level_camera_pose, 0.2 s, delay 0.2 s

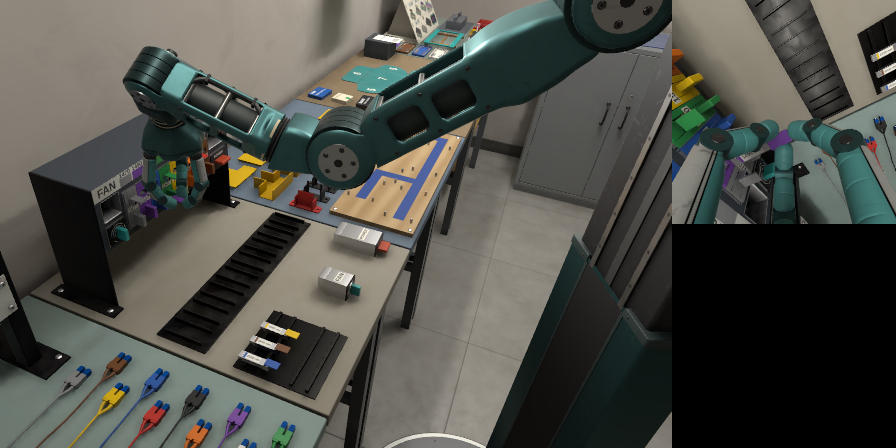R -231 481 730, -1 100 0, 11 0 -99, 12, tips 0 -15 153, 11 7 152, -13 8 152. Base. Camera 684, 4 58 82, 100 -7 0
R442620432499600500511500401012t500500500i500500500m500500500 B500500500

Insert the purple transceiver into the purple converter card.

R441620433498600500511500401000t500506497i497498499m504495497
